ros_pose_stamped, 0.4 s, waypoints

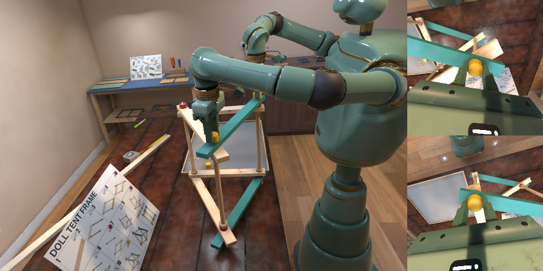R 392 39 445, 0 0 -100, 0 100 0, 31. L 535 357 445, 0 0 -100, 35 94 0, 31. Base. Camera 430 1043 825, 17 -86 -48, -99 -12 -12
right_pose: {position: {x: 0.3917, y: 0.0388, z: 0.4453}, orientation: {x: 0.000, y: 1.000, z: -0.002, w: 0.001}}
right_gripper: {position: 0.0314}
left_pose: {position: {x: 0.5354, y: 0.3573, z: 0.4446}, orientation: {x: 0.176, y: 0.984, z: -0.001, w: 0.002}}
left_gripper: {position: 0.0311}
base: {forward: 0.0000, left: 0.0000, turn_left: 0.000}

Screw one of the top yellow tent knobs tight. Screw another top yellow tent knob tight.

right_pose: {position: {x: 0.3915, y: 0.0392, z: 0.4439}, orientation: {x: 0.447, y: 0.895, z: 0.001, w: -0.001}}
right_gripper: {position: 0.0000}
left_pose: {position: {x: 0.5360, y: 0.3574, z: 0.4431}, orientation: {x: 0.595, y: 0.803, z: 0.002, w: 0.000}}
left_gripper: {position: 0.0000}
base: {forward: 0.0000, left: 0.0001, turn_left: 0.000}
